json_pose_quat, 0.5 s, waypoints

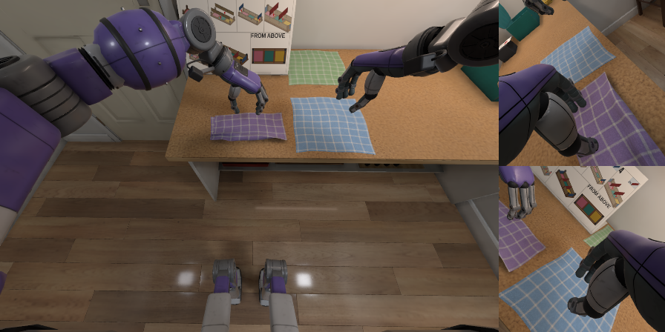R 500 -240 162, 1 1 -100, 95 32 1, 32, tips 15 24 124, 21 70 125, 4 71 125, -13 71 122. L 561 6 74, -1 -2 -100, 0 100 -2, 49, tips 15 -15 124, 21 -79 125, 4 -79 125, -13 -80 122. Base. Head 0 62. Camera 170 0 444, 47 0 -88, 0 -100 0
{"right": {"position": [0.500, -0.240, 0.162], "rotation": [0.002, 0.582, 0.813, 0.007], "gripper": 0.032, "thumb": [0.015, 0.024, 0.124], "index": [0.021, 0.070, 0.125], "middle": [0.004, 0.071, 0.125], "ring": [-0.013, 0.071, 0.122]}, "left": {"position": [0.561, 0.006, 0.074], "rotation": [0.003, 0.000, -1.000, 0.008], "gripper": 0.049, "thumb": [0.015, -0.015, 0.124], "index": [0.021, -0.079, 0.125], "middle": [0.004, -0.079, 0.125], "ring": [-0.013, -0.080, 0.122]}, "base": [0.000, 0.000, 0.000], "head": [0.000, 1.083]}

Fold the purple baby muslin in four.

{"right": {"position": [0.499, -0.242, 0.164], "rotation": [0.002, 0.580, 0.814, 0.008], "index": [0.021, 0.069, 0.125]}, "left": {"position": [0.561, 0.005, 0.055], "rotation": [0.002, -0.005, -1.000, 0.008], "index": [0.021, -0.080, 0.125], "middle": [0.004, -0.080, 0.125], "ring": [-0.012, -0.080, 0.122]}}
